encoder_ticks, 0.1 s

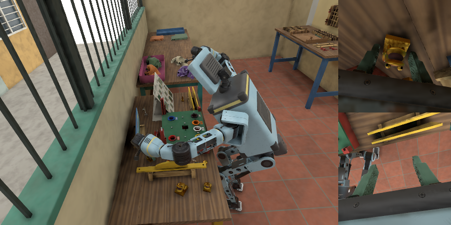R joints 158 64 -86 112 -61 115 35, 402 -330 301, 0 0 -100, 34 -94 0, 66. L joints 125 55 -100 75 -69 83 -97, 569 373 24, -13 -28 -95, 91 -41 0, 56. Torso joints 293. Base. Camera 63 1210 1065, 30 -75 -58, -94 -32 -8
3849,2775,1066,3322,1351,3360,2447,66,3473,2669,912,2897,1262,2996,949,56,293,0,0,2048

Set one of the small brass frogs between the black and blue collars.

3849,2775,1066,3322,1352,3360,2447,66,3466,2669,911,2897,1259,2988,947,56,293,0,0,2048
